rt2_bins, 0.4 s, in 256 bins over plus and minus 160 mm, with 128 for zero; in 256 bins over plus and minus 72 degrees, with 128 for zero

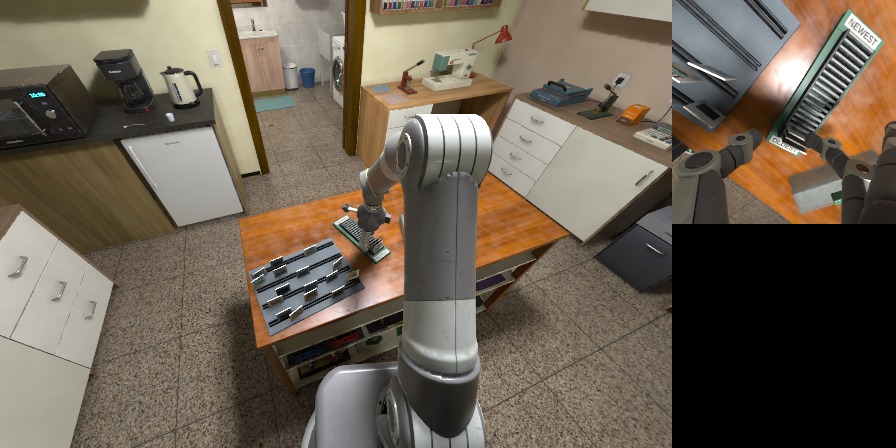R 616 -13 104, 5 -3 -100, 90 -44 6, 57, tips 0 -42 176, 30 125 156, 0 39 178, -30 125 156. Camera 20 151 832, 68 -5 -73, -7 -100 0

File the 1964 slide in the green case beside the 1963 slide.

0 108 154 128 128 127 186 159 128 128 128 128 128 128 128 128 128 128 128 128
